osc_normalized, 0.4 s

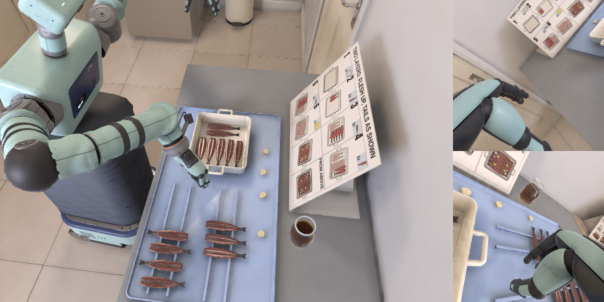R 555 -226 69, 1 1 -100, 82 -57 0, 17, tips 12 19 105, 13 61 105, 5 36 62. L 434 323 225, 0 0 -100, -100 0 0, 81, tips 13 10 103, 18 -89 104, 3 -90 105. Base. Camera 725 -654 827, -12 58 -81, 98 20 0

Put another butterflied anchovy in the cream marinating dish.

[-0.090, -0.560, -0.009, 0.005, 0.000, -0.648, 0.58, 0.000, 0.000, 0.000, 0.000, 0.000, 0.000, 0.000, 0.000, 0.000, 0.000, 0.000, 0.000, 0.000, 0.000, 0.000, -1.00, 0.000, 0.000, 0.000, 0.000, 0.000, 0.000, 0.000, 0.000, 0.000, 0.000, 0.000, 0.000]
